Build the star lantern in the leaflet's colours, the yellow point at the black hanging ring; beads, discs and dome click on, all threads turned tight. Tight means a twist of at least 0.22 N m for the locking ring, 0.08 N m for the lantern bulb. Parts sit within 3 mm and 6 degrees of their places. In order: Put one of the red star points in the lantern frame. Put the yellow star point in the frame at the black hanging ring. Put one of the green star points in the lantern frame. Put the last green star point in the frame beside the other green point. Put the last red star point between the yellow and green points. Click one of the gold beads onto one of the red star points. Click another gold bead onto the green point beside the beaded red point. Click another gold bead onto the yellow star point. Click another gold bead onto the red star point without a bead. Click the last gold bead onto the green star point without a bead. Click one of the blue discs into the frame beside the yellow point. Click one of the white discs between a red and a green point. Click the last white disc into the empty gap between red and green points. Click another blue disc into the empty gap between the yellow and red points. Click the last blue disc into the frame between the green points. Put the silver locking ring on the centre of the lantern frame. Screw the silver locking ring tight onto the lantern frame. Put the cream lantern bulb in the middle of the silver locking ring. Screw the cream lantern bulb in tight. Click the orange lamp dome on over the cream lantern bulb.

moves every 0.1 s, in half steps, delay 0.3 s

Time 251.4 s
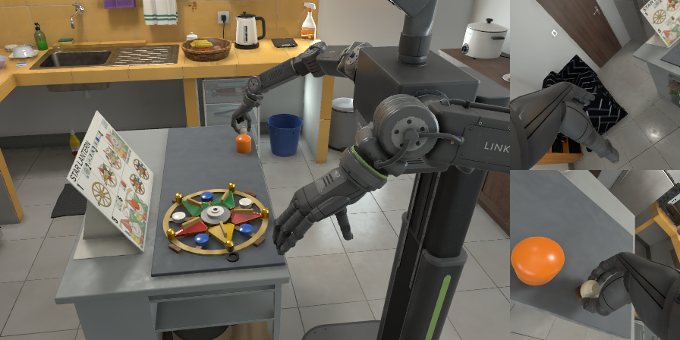C532 R485693645517598498402518508025t513519604i520556605m505556605r492534548l482534544e552610608 L521602370500600500599500511080t513510603i518411604m503410605r489410602l476412586e618570365

R441434360500426500500t501521494i499489497m500489496r499501500
R438448347499416502500t501522493i498489496m500488495r500501500
R441460336497414501500
R448470332497412501500
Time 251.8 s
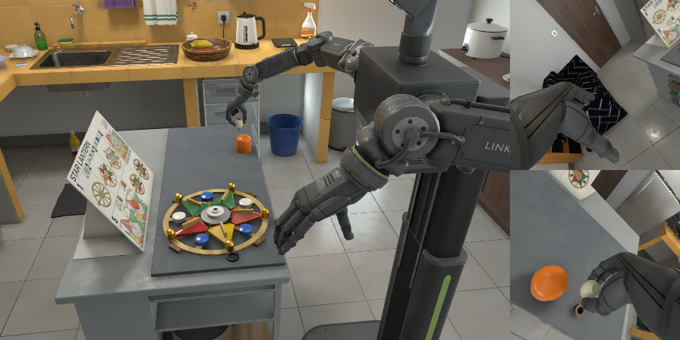C532 R480680633517598502402518487025t512519604i520556605m505556605r491535547l482535543e556602610 L521602370500600500599500511080t513510603i518411604m503410605r489410602l476412586e618570365

R454476326497412501500
R460482325499412502500
R468486323499412502500e439530469
R474490322500412500500e430532461
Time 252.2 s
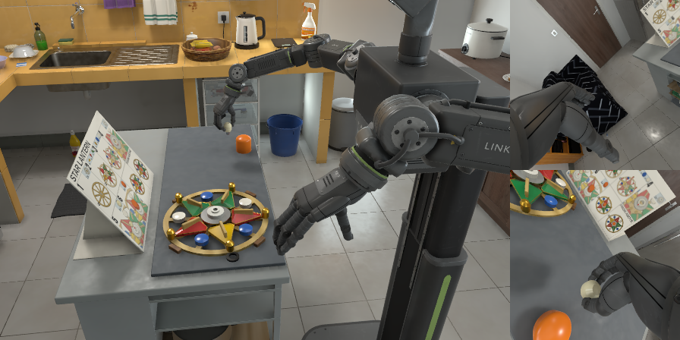C532 R471674609515598509418518446025t512519604i520556605m505556605r492536547l482535542e552604609 L521602370500600500599500511080t513510603i518411604m503410605r489410602l476412586e618570365

R481494322500414500500e424532455
R486496323500414500500e424536448
R493502323498416499500e420534440
R498504321497418501500
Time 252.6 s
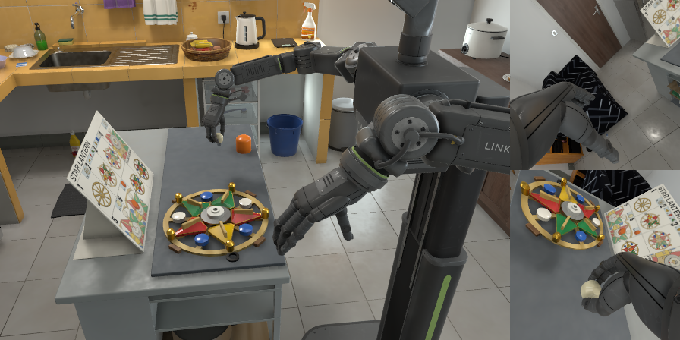C532 R465673583509598515451517415025t512519604i519556605m505556605r492536547l482535542e544608605 L521602370500600500599500511080t513510603i518411604m503410605r489410602l476412586e618570365

R504508323497420501500e420526428
R510512325500420500500e415506422
R517518326500422500500e410492414
R519524330500424500500e413486407
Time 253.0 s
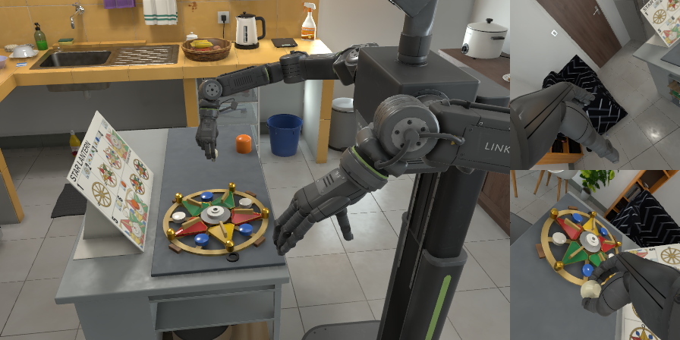C532 R463673555502598517492517402025t512519604i519556605m505556605r492536547l482535542e532614597 L521602370500600500599500511080t513510603i518411604m503410605r489410602l476412586e618570366

R523532342500430500500e422494400
R523540360499438502500e432502400
R520544393499454502500e450502416
R516544429499468502500e467506437
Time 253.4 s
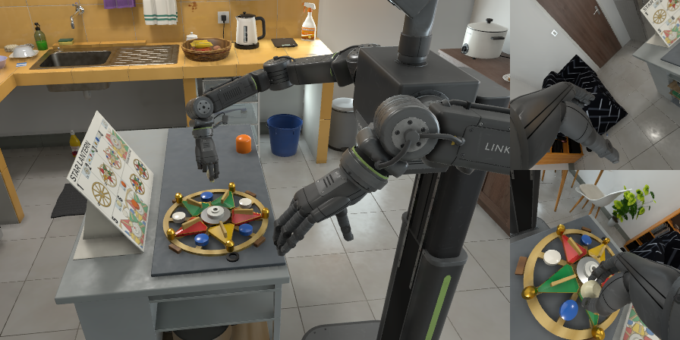C532 R465676528494598516533517407025t512519604i519556605m505556605r492536547l482535542e519614584 L521602370500600500599500511080t513510603i518411604m503410605r489410602l476412586e618570366

R510532463
hold
hold
hold
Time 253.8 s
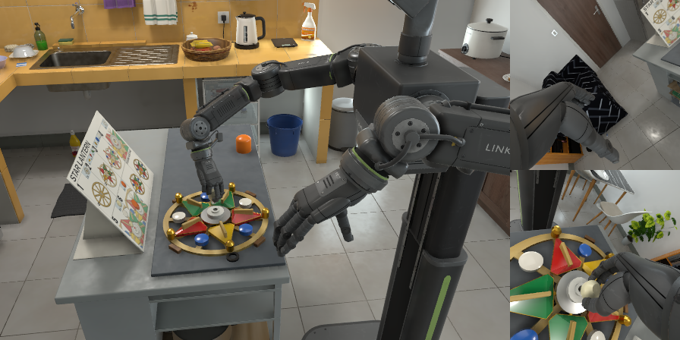C532 R467682512491598515554518418025t512519604i519556605m505556605r492536547l482535542e510614571 L521602369500600500599500511080t513510603i518411604m503410605r489410602l476412586e618570366

hold
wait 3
R502498504
hold
hold
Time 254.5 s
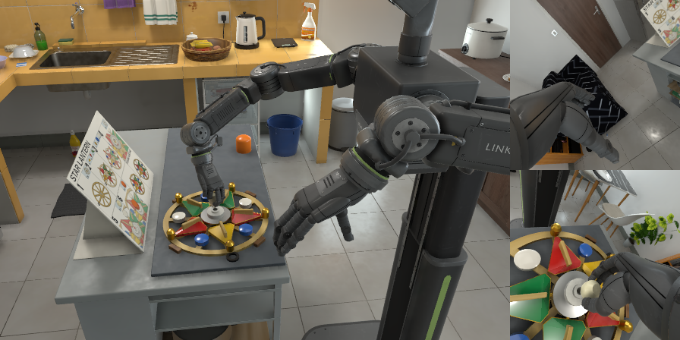C532 R468685510490598514556518419025t512519604i519556605m505556605r492536547l482535542e509615568 L521602369500600500599500511080t513510603i518411604m503410605r489410602l476412586e618570366

hold
R505504503
R508506503
hold
R506504502
R504504501
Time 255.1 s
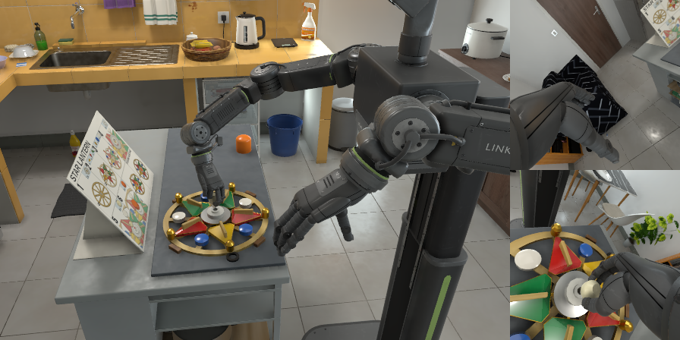C532 R468685511490598514556518419025t512519604i519556605m505556605r492536547l482535542e509615569 L521602369500600500599500511080t513510603i518411604m503410605r489410602l476412586e618570366

R504504501
R503506502
R502506501
R502508501
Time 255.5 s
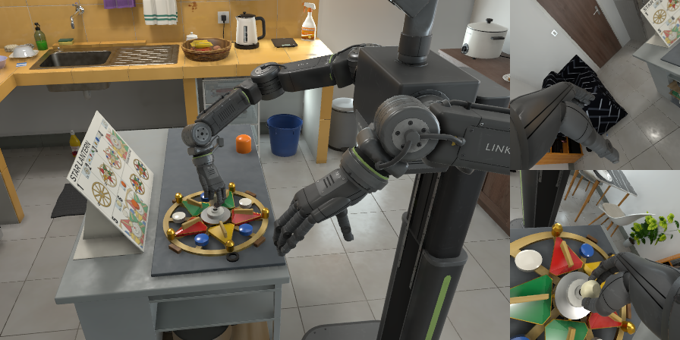C532 R469686511490598514556517419025t512519604i519556605m505556605r492536547l482535542e509615569 L521602369500600500599500511080t513510603i518411604m503410605r489410602l476412586e618570366

R502508501
hold
hold
hold
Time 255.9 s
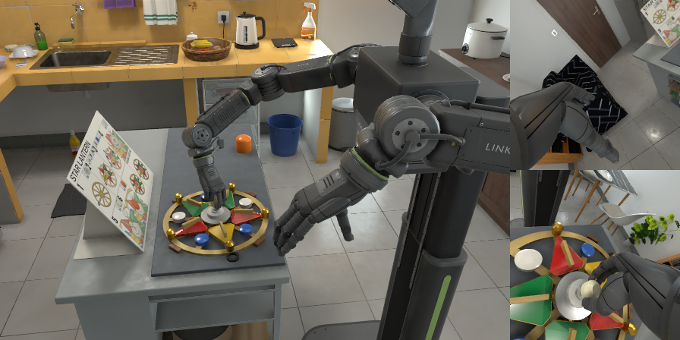C532 R469687511490598514556517419025t512519604i519556605m505556605r492536547l482535542e509616569 L521602369500600500599500511080t513510603i518411604m503410605r489410602l476412586e618570366

hold
R502500501500514500500
R502502501500534500500
R499502502500568500500
R497502501500596500500e522492543
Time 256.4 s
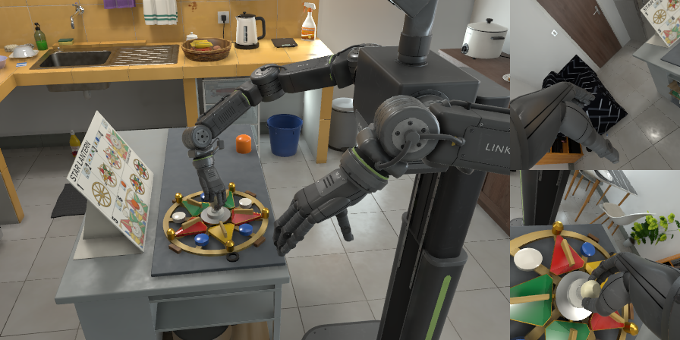C532 R469688511490598514556517419025t512519604i519556605m505556605r492536547l482535542e509616569 L521602369500600500599500511080t513510603i518411604m503410605r489410602l476412586e618570366

R497500501500618500500
R496500502500628500500
R496500502497632501500
R496500502497632501500t503522494i499489497m500488496
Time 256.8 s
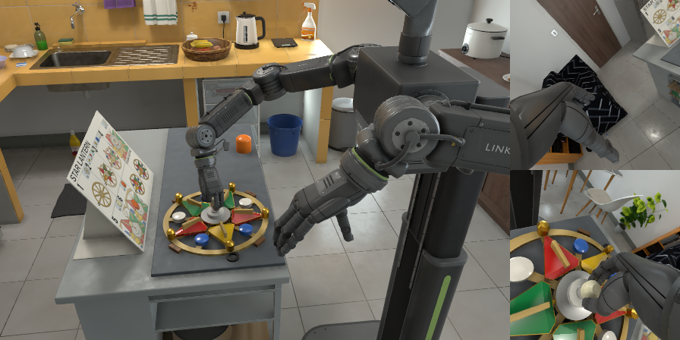C532 R469688510494598517533518407025t512519604i520556605m505556605r492536547l482535542e511616572 L521602369500600500599500511080t513510603i518411604m503410605r489410602l476412586e618570366

R498500503497632501500
R497500505499632502500
R497500505499634502500
R498500506501634503500e504528491
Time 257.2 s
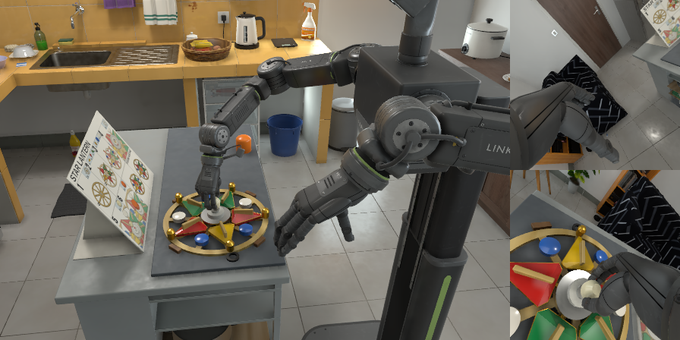C532 R468688510505598518475519405025t512519604i520556605m505556605r492536547l482535542e515614579 L521602369500600500599500511080t513510603i518411604m503410605r489410602l476412586e618569366

R498500506501636503500
R498500506501634503500
R500500507501634503500e477516456
R500500507502634501500e458486444
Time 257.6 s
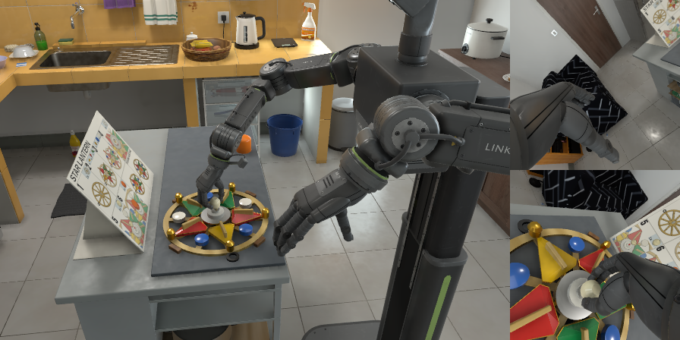C532 R468688511517598509415519451025t512519604i520556605m506557605r492536547l482535542e517616580 L521602369500600500599500511080t513510603i518411604m503410605r489410602l476412586e618569366

R503500507502634501500e441452430
R503500507503628499500e435428421
R501500506504594501500e449434435
R501498506504556501500
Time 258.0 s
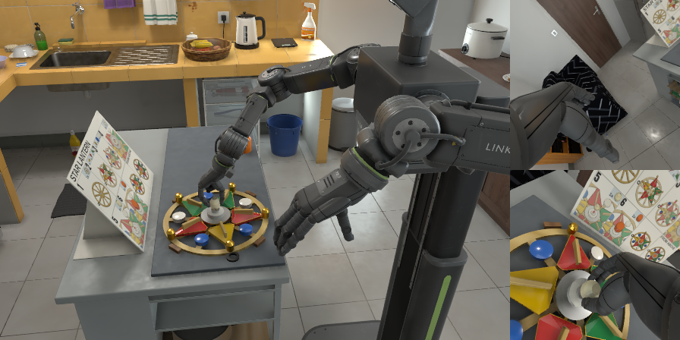C532 R468688511519598498402519509025t512519604i520556605m506556605r492536547l482535542e514619575 L521602369500600500599500511080t513510603i518411604m503410605r489410602l476412586e618570366

Rt504523493
hold
hold
hold
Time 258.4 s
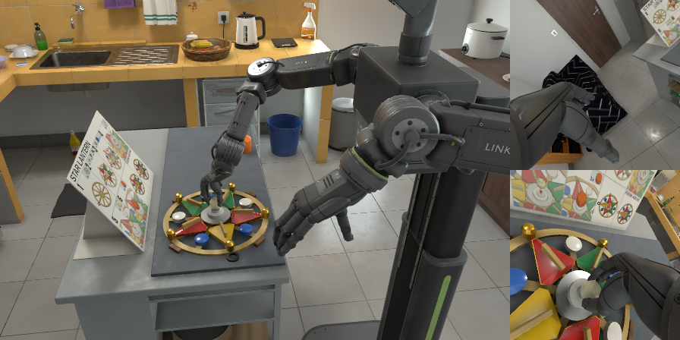C532 R468688511514598487428519566025t511519604i520555605m506556605r492536547l482535542e506610565 L521602369500600500599500511080t513510603i518411604m503410605r489410602l476412586e618570366

Rt503518495i499492498m499492497e496492495
R501500503500496500500t501506499i499497499m500497499
R501500503498476499500t500499500i500501500m500501500
R499498502496450495500t500499500e504482519
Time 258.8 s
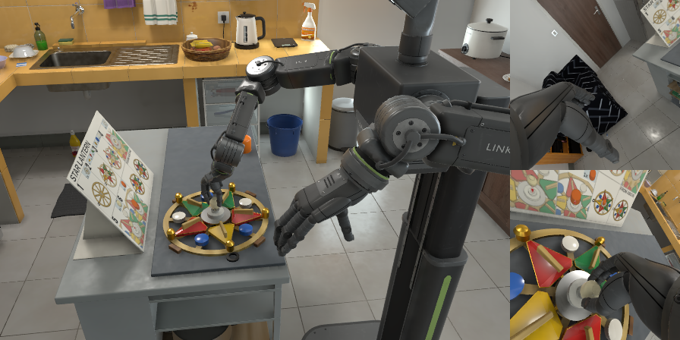C532 R468688511513598487430518569025t512519604i520555605m506556605r492536547l482535542e505610564 L521602369500600500599500511080t513510603i518411604m503410605r489410602l476412586e618570366

R500498500496412492500t500499500i500502500m500502500
R501498498496382492500t499499500i500503500m500503500e513468542
R503498499496360492500t499496500i500506500m500508500r500500501l500499501
R502496497497350493500t500496500i500506500m500507500r500498503e512460537
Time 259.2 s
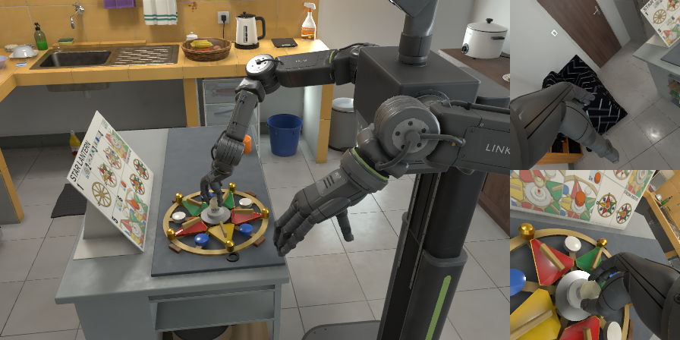C532 R468688511515598488424519562028t513516605i520557605m505557606r492536547l482535542e506608565 L521602369500600500599500511080t513510603i518411604m503410605r489410602l476412586e618570366

R503496495498346492500t500498500m500504500r500499505l500499503
R503498495500346493500t501501500r500499503
R503498495503346492500r500500502l501499505
R502498497502346494500r500500502
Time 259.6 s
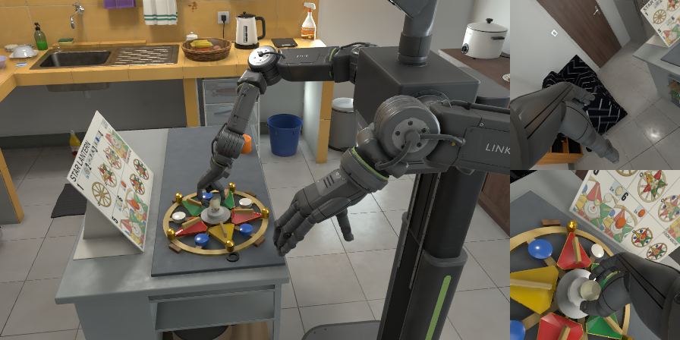C532 R468688511524597500403524503037t512513605i520562605m505564606r492535548l482534543e507603572 L521602369500600500599500511080t513510603i518411604m503410605r489410602l476412586e618570366

R502496497501346498500l500500503
R505496496498346499500r500500502l500500501
R507496497497346501500r500500502l500500501e497534483
R510498499496344499500
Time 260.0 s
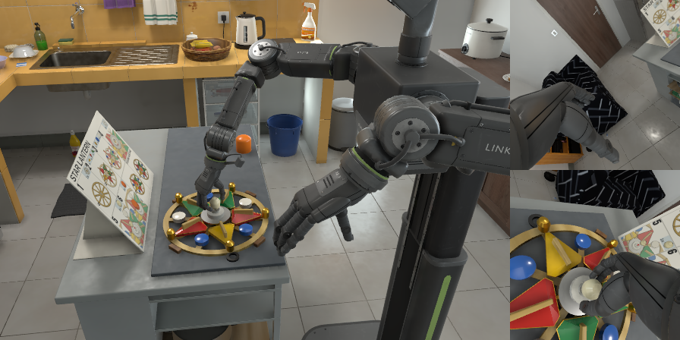C532 R468688511521596521433530432038t513514605i520564605m505565606r492534552l482533548e507599572 L521602369500600500599500511080t513510603i518411604m503410605r489410602l476412586e618570366

R509498501496344499500
R511500502498344499500r500500501l500500501e487526458
R509500504498344499500e480510446
R508498506498346499500e480500446
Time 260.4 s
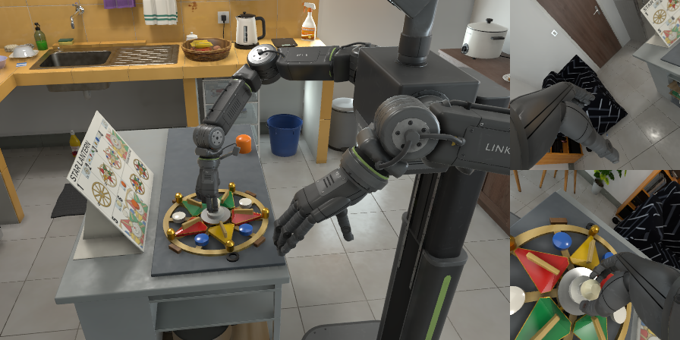C532 R468688511499595530503530405038t513514605i520564605m505565606r492534554l482533549e506603570 L521602369500600500599500511080t513510603i518411604m503410605r489410602l476412586e618570366

R506498506498346499500e480492443
R504498508500346500500e478482442
R503498509500346500500e478470442
R501498510502344501500e483464450
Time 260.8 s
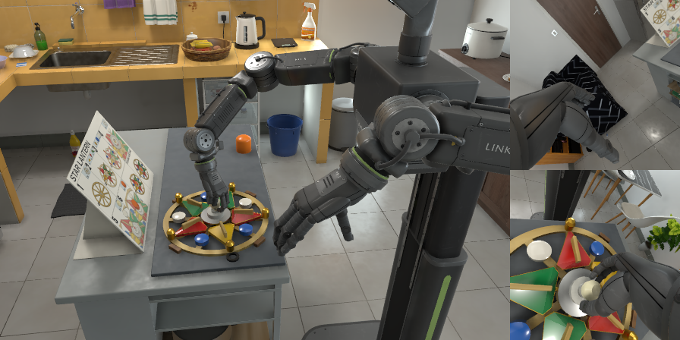C532 R469688511478596519572529437038t513514605i520564605m505565606r492534555l482533550e504606563 L521602369500600500599500511080t513510603i518411604m503410605r489410602l476412586e618570366

R499498512502344501500e486468460
R498498511502352501500e489474469
R496498509502392501500e495480482
R498498506502436501500
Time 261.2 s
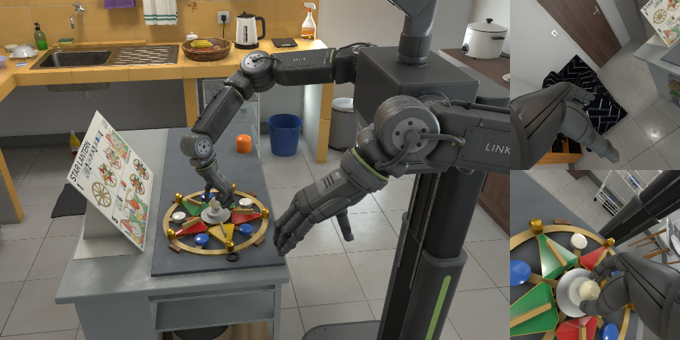C532 R469688511471596496595529509038t513514605i520564605m505565606r492534555l482533550e501603555 L521602369500600500599500511080t513510603i518411604m503410605r489410602l476412586e618570366

hold
R502500504500490500500
hold
hold
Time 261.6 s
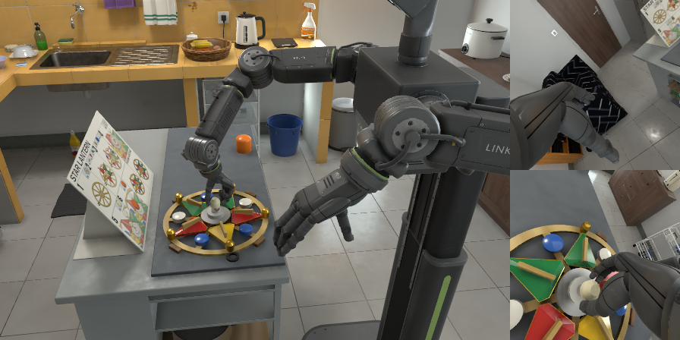C532 R469688511479596480570529565038t513514605i520564605m505565606r492534555l482533550e500599552 L521602369500600500599500511080t513510603i518411604m503410605r489410602l476412586e618570366

hold
R502498501t500503500i500498501m500496500
R502498501500502500500t500505500i500496501m500494500
Rt500505500i500495500m500494500
Rt500505500i500493500m500494500
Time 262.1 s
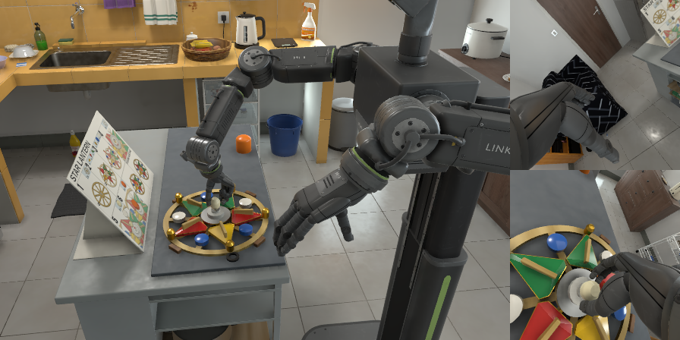C532 R469688511480596479567529568038t513514605i520564605m505565606r492534555l482533550e500599552 L521602369500600500599500511080t513510603i518411604m503410605r489410602l476412586e618570366

R503500502500502500500t500499500i500493500m500494500
R503500502500506500500t500499500i500494500m500499500
R502500501500526500500t500507499i499497499m500497499
R503500499500550500500t501518496i499495498m500493497r500500498l501500498
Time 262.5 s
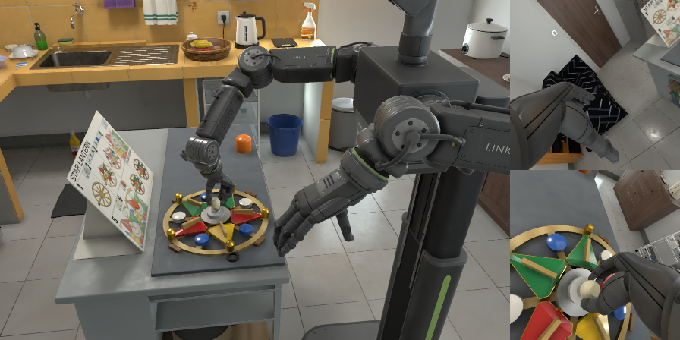C532 R469688511480596479568529568028t513518605i520558606m505558606r492534555l482533550e500599552 L521602369500600500599500511080t513510603i518411604m503410605r489410602l476412586e618570366

R502500497500588500500t502524493i498492497m499490496e503514507
R505500496500620500500i498490497r500500497
R503500495500642500500t503524493i498488496m499488495l500500498e506512521
R503500495500652500500t503524492i498487496m500487495r500500498
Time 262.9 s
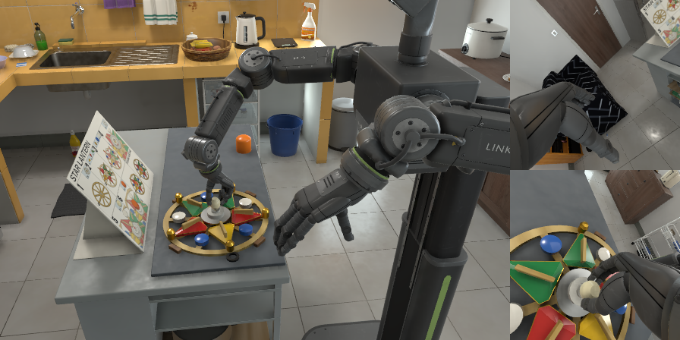C532 R469688511477596483577529557026t512518605i520557606m506557606r492534554l482533549e500600552 L521602369500600500599500511080t513510603i518411604m503410605r489410602l476412586e618570366

R502500494500654500500r500500498l500500498e508502532
R499500494500656500500t503525492r500500498l501500498
R498500496500656500500r500500498
R497500498500656500500r500500498l500501498e513484545
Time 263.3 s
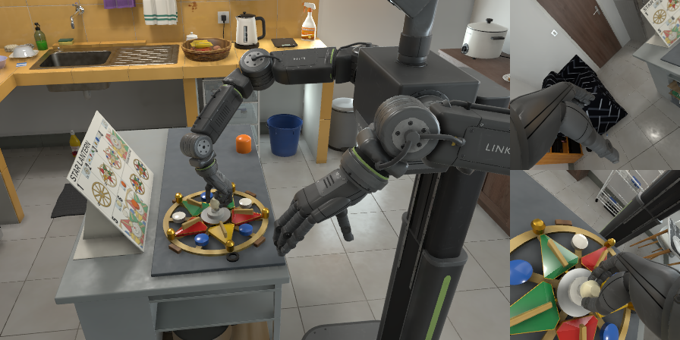C532 R469688511471596503595529491025t512519604i520556605m505556605r492534552l482533547e501601555 L521602369500600500599500511080t513510603i518411604m503410605r489410602l476412586e618570366

R496500499498656499500
R494500501497656501500r500501498l500500498e515476543
R494500501499658502500e516482542
R495500504499658502500l500501499e519496544
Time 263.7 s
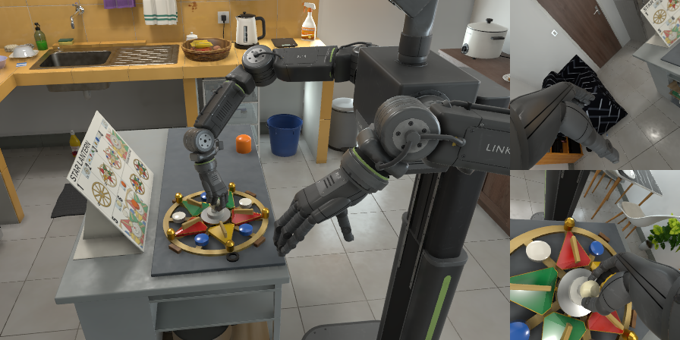C532 R469688510483595524558530424025t512519604i520556605m505556605r492534550l482534545e503601561 L521602369500600500599500511080t513510603i518411604m503410605r489410602l476412586e618570366

R494500506499656502500e518498538
R496500507497656501500r499501499e515510532
R497500508499656502500e512512522
R497500508499656502500e507514512
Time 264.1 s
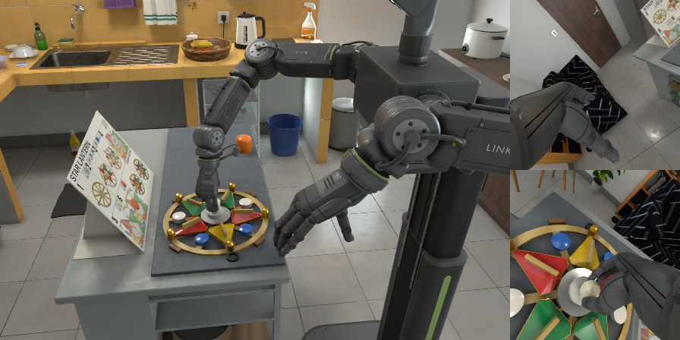C532 R468688510506595530482531406025t512520604i520557605m505557605r492535548l482534543e505598567 L521602369500600500599500511080t513510603i518411604m503410605r489410602l476412586e618569366

R498500511501658503500
R501500510501658503500
R502500511502658504500e495528482
R503500509503656502500e488520468
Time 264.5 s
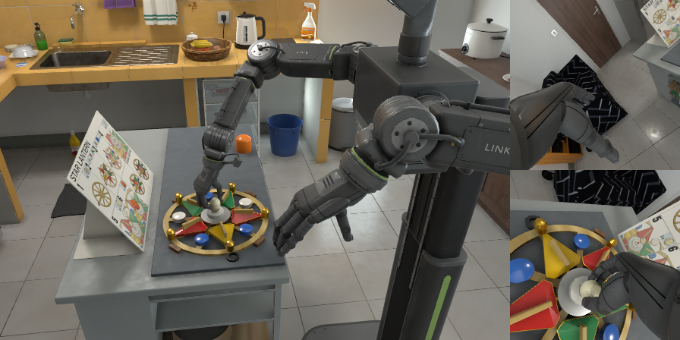C532 R468688511527595515419531450024t512520604i520557605m505557606r491536547l482535543e507599571 L521602369500600500599500511080t513510603i518411604m503410605r489410602l476412586e618570366

R505500511503656502500e483514457
R506500509502656501500e476494446
R509500508503656499500e473480436
R510500507503656499500e471474428
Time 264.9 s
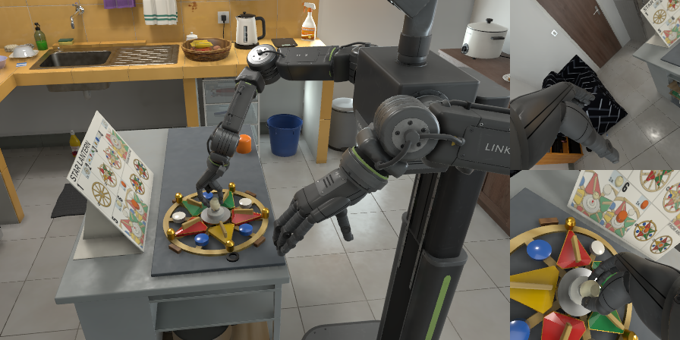C532 R468688511530595494406531517024t513520604i520557605m505557606r491536547l482535543e507602570 L521602369500600500599500511080t513510603i518411604m503410605r489410602l476412586e618570366

R510500507504656498500e474472427
R509500504506650499500e480482436
R508500503504612501500e486488452
hold
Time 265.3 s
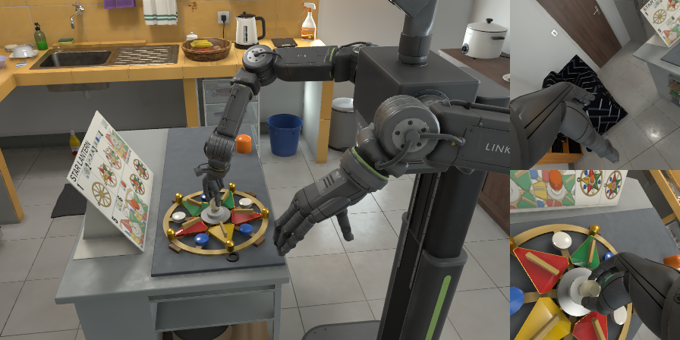C532 R468689511514595472458531585025t513520604i520557605m505557605r491536547l482535543e503601562 L521602369500600500599500511080t513510603i518411604m503410605r489410602l476412586e618570366

hold
hold
hold
hold
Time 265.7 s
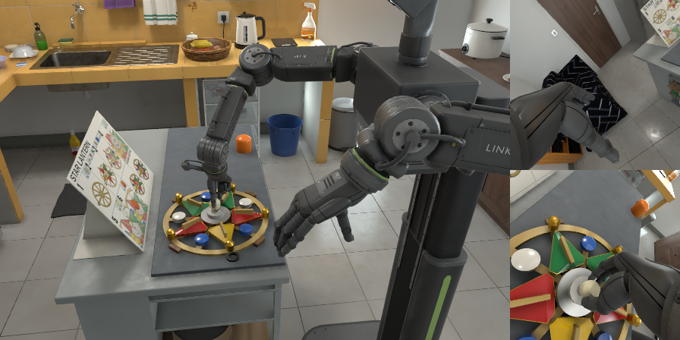C532 R468689511497596471512530595025t513520604i520557605m505557605r491536547l482535543e501598554 L521602369500600500599500511080t513510603i518411604m503410605r489410602l476412586e618570366

Rt501519495i499490498m500491497
R501500503500496500500t500506499i500497499m500497499
R501500503498476499500t500499500i500501500m500501500
R499500502498450499500t500499500m500501500
R497500501500412500500t500499500i500502500m500502500e502484511
R496498499500380500500t500498500i500503500m500502500
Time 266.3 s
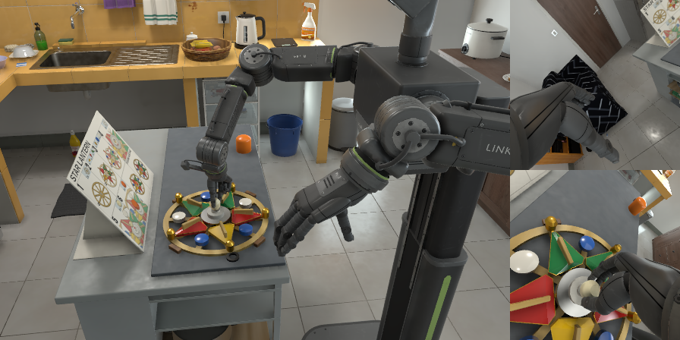C532 R468689511496596471513529595025t513519605i520557606m505557606r491536547l482535543e500598554 L521602369500600500599500511080t513510603i518411604m503410605r489410602l476412586e618570366

R496498499499358502500t500495500i500506500m500506500r500500501l500500501e508490534
R497498498500348500500m500507500r500499504l500499503e514502548
R498498496497344501500t500498500m500505500r500499503e519514558
R498498496499344502500r500499506l501498503e522520560
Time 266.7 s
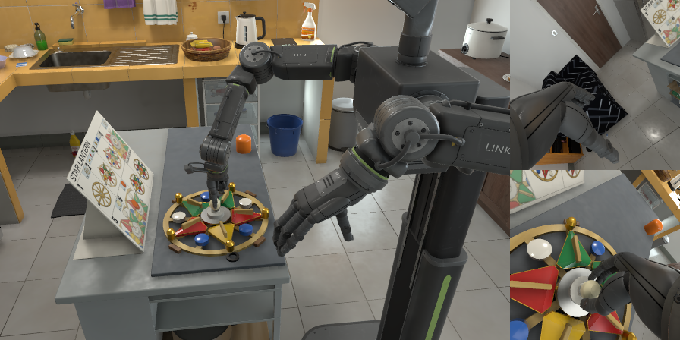C532 R468689511507596471478530593030t513517605i520559606m505559606r491536547l482535543e501596555 L521602369500600500599500511080t513510603i518411604m503410605r489410602l476412586e618570366

R499498494499344502500m500499500l501499503
R502500494499344502500r500499504e522510550
R502498494497342501500r500500502
R503498495497342501500l500500502
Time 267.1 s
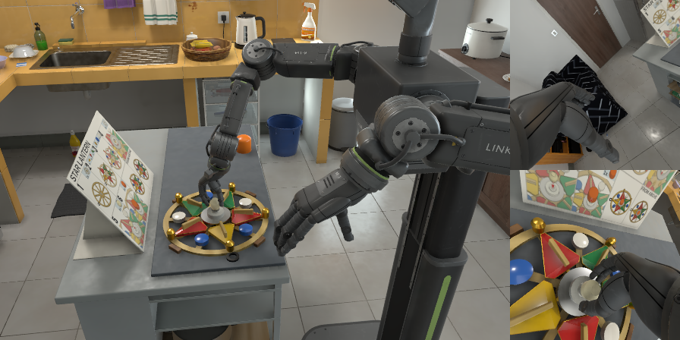C532 R468689511525595483423530556040t513513605i520564606m505565606r491535551l482534546e503597563 L521602369500600500599500511080t513510603i518411604m503410605r489410602l476412586e618570366

R502498497497344501500e512508522
R504498498496344502500
R505498496496344502500
R507498497496344499500
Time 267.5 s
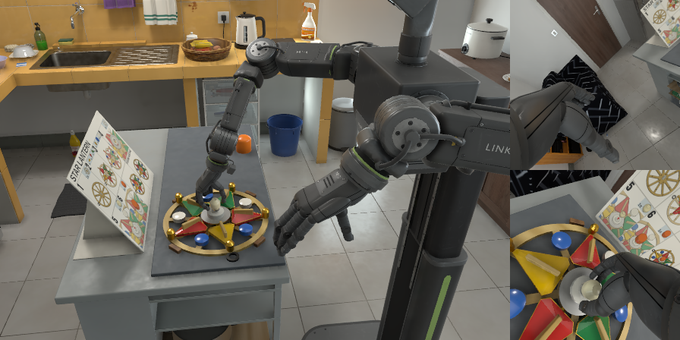C532 R468689510529595510410531471039t513513605i520565606m505564606r491534555l482533549e506597569 L521602369500600500599500511080t513510603i518411604m503410605r489410602l476412586e618570366

R508498498496344499500
R510498499496342499500
R509498501496342499500
R508498503496342499500e488528461
